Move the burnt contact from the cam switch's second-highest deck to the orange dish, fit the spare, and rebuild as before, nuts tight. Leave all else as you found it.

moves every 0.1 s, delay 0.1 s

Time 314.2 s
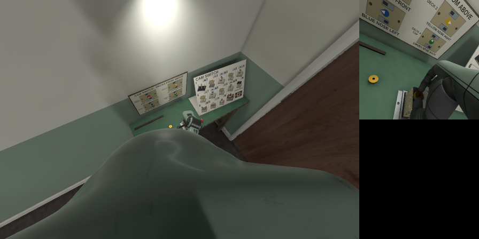C563 R514721357499600502490498600008t522537628i524574631m508553576r487551568e498661244

R499500499500516500500
R499500499501508500500
hold
hold
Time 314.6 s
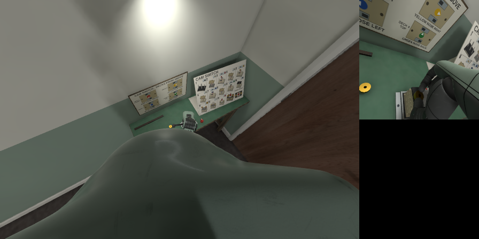C563 R514721356500600503510497599008t522537628i524574631m508553576r487551568e497661240

Ri501495498m500500501r500500501
Rt500499500i500503500m500500502r500499502
Rt500497500i501505500m500500503r500499503
Rt496498500i504503500m500500503r500499503
Rt490500500i509500500m500500503
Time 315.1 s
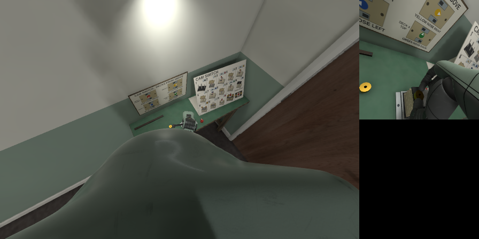C563 R514721356500600503510497599011t522535628i524577631m508553579r487550570e497661240

Rt487503500i512496500m500500503r500500502
Rt489504500i510495500r500500502
Rt496505500i504494499m500500502
Rt502508499i497492498
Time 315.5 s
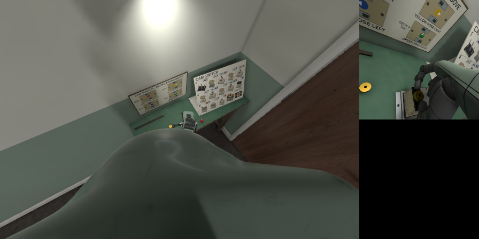C563 R514721356500600503510497599006t508538628i538573631m508553582r487549573e497661240

Rt506510498i494490497r500500501
Rt507507499m500500501
Rt507505498i496494497r500500501
Rt508505498i495494497
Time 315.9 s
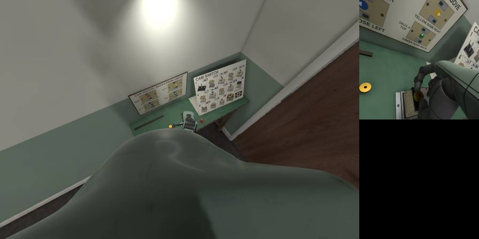C563 R514721357500600503510497599000t510542629i535569631m508553584r487549574e497661240

Rt508505497i494495496r500500501
Rt509505497i494495496m500500501
Rt509506496i495494496
Rt509506496i495494496
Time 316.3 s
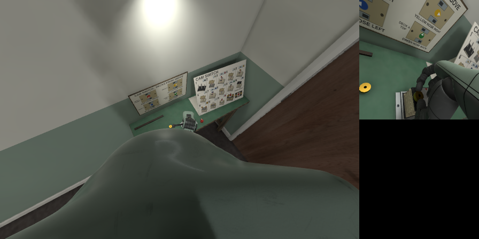C563 R514721357500600503510497599005t515539629i530572631m508553584r487549575e497661240

Rt508507496i496493496
Rt507507497i497493496
Rt503499500i498500499
Rt501498500i499503500
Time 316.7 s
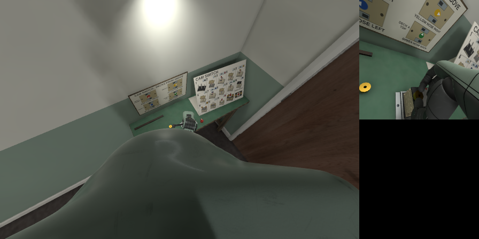C563 R514721357500600503510497599007t521537629i524574631m508553585r487549575e497661240

R500501500t501497500i500505500
Rt498498500i503503500
Rt493500500i508500500
Rt488502500i511496500
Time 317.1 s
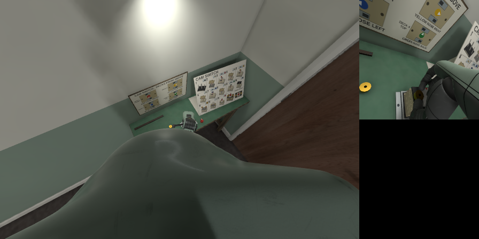C563 R514721356500600503510497599012t521534629i526578631m508553585r487549575e497661240

Rt487504500i511494500
Rt493504499i506494499
Rt500507499i500493498
Rt505509498i495492497
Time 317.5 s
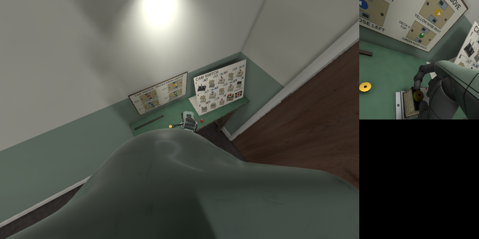C563 R514721356500600503510497599005t508539628i538571630m508553585r487549575e497661240

Rt506509498i494492497
Rt506505499i495494498
Rt507505498
Rt508504498i495494497
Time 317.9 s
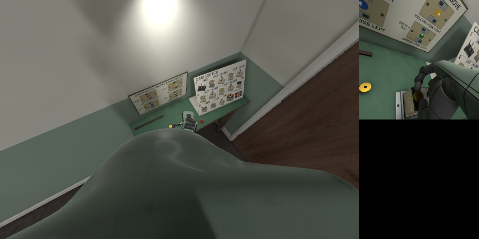C563 R514721357500600503510497599001t510542629i535570631m508553585r487549575e497661240

Rt509505497i495494496
Rt509505497i494494496
Rt509506497i495494496
Rt508507497i495494496
